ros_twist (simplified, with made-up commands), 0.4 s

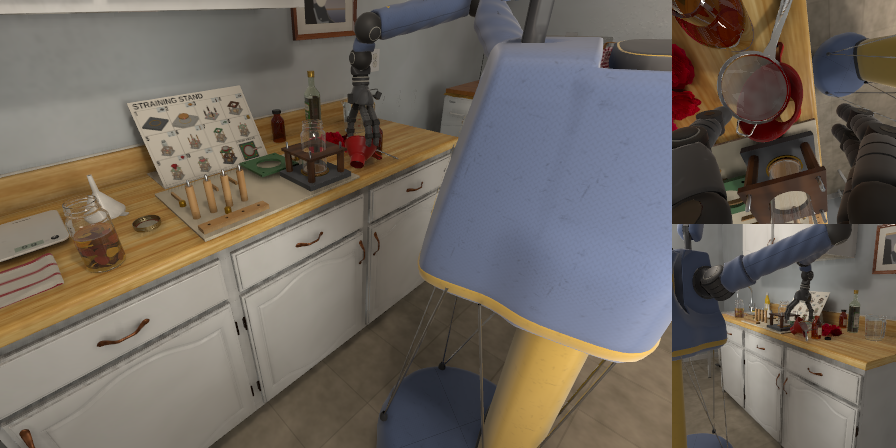R 586 -333 1026, -9 12 -99, -85 51 14, 138, tips 0 -81 177, 15 79 178, -15 79 178. Base. Camera -37 776 1426, 48 -71 -52, -84 -54 -2

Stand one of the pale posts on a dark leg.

twist: {linear: {x: -0.002, y: -0.001, z: 0.046}, angular: {x: 0.00, y: 0.00, z: 0.00}}
gripper: {position: 0.139}
thumb: {thumb_x: 0.000, thumb_y: 0.000, thumb_z: 0.000}
index: {index_x: 0.000, index_y: 0.000, index_z: 0.000}
middle: {middle_x: 0.000, middle_y: 0.000, middle_z: 0.000}
cmd_vel: {linear: {x: 0.000, y: 0.000}, angular: {z: 0.000}}
